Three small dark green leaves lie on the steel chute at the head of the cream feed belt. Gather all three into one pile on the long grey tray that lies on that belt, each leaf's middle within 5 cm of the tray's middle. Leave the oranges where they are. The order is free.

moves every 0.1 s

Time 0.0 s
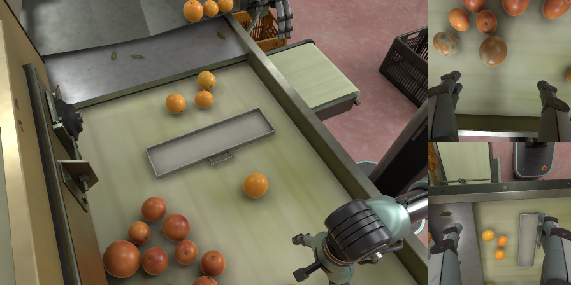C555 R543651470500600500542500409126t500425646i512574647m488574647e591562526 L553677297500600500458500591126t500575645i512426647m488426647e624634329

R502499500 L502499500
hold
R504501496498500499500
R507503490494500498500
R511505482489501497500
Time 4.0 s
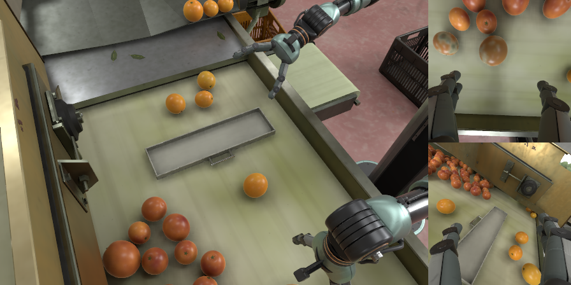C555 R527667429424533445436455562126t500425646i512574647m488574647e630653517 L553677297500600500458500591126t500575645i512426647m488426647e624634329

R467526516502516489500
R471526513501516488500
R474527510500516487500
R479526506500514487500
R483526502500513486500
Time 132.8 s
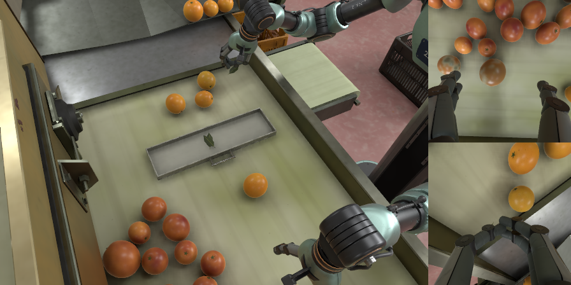C555 R515693469470594517406468510000t500506641i512509647m488510647e591675498 L542679292486599493458500591126t500575645i512426647m488426647e619649327

Rt500537493i500506514m500506514
Ri500497504m500497504
Rt500524484i500492500m500492500
Rt500519486i500491499m500491499
Rt500518486
R503503502501504502500t500516487m500490499
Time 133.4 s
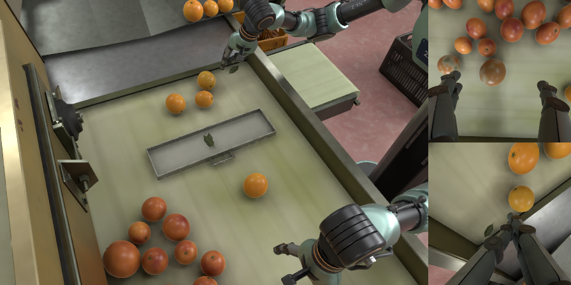C555 R515693469470594517406468510000t500521644i512522657m488522657e591675498 L542679292486599493458500591126t500575645i512426647m488426647e619649327

R506509506502510504500t500517486i500491499
R508514509502515506500t500518485m500492499
R509515510502518507500t500519484i500492499m500493499
R510515510502518508500t500518484i500490499m500495500
R511513510502517509500t500519483m500492499
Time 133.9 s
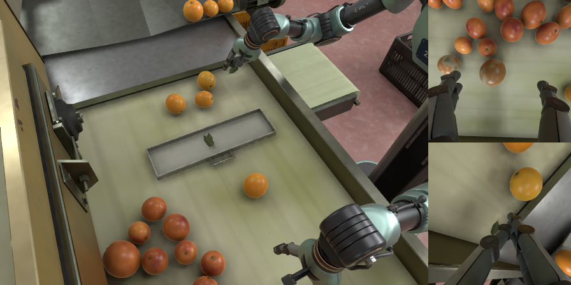C555 R518700474467590528414459531000t500520643i512522658m488523658e597680498 L542678292486599493458500591126t500575645i512426647m488426647e619649327

R511512512503517510500m500493499
R512511512502517510500t500518484m500492499
R512511511502516510500t500521481
R513509512502516510500t500518483i500491499m500494499
R513508512502515511500t500517484
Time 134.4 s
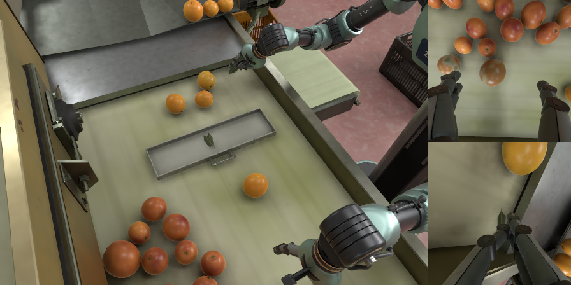C555 R523706480462582542435444552000t500519643i512521658m488522658e607685499 L542679292486599493458500591126t500575645i512426647m488426647e619649327

R514507512502515512500t500516485
R512505509502512509500t500518483i500492499m500495500
R506501504501506505500t500519482i500493499m500496500
R502499501t500518483
Rt500518483i500493499
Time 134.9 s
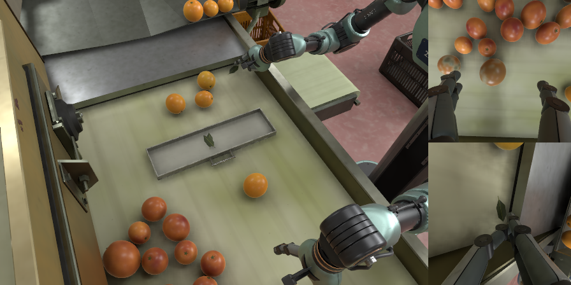C555 R527708484459576550452435559000t500518642i512520657m488521658e613687498 L542679292486599493458500591126t500575645i512426647m488426647e619649327

Rt500518482m500496500
Rt500518482
hold
R500499500t500518481
Rt500517482m500497500
Rt500517483m500498500
Rt500519482m500497500
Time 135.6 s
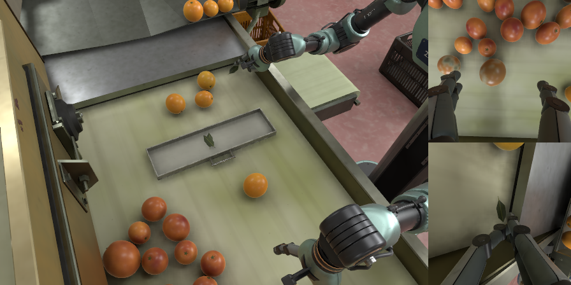C555 R527708484459576550452435559000t500517641i512519657m488521658e613687498 L542679292486599493458500591126t500575645i512426647m488426647e619649327

Rt500518483m500496500
R500501499
R495509499t500519482
R490516500499500499500t500518483
R491516500t500519482
R496511500500500500500t500516484
